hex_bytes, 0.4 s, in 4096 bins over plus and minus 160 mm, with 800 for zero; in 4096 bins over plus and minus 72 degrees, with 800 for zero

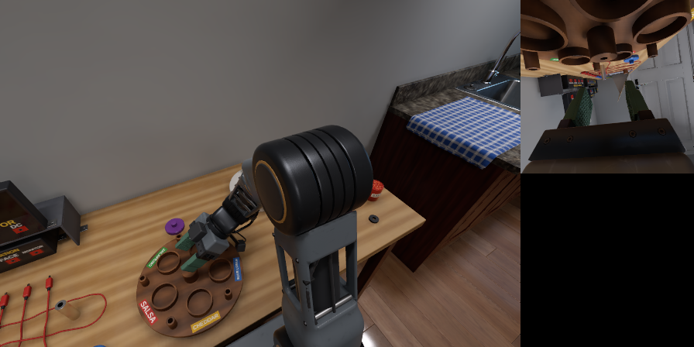R -180 544 310, -73 58 -37, 45 -1 -89, 54. Base. Camera 660, 0 66 75, 100 0 0

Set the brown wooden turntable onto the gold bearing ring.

7D88278407E07F97F26DF800800800
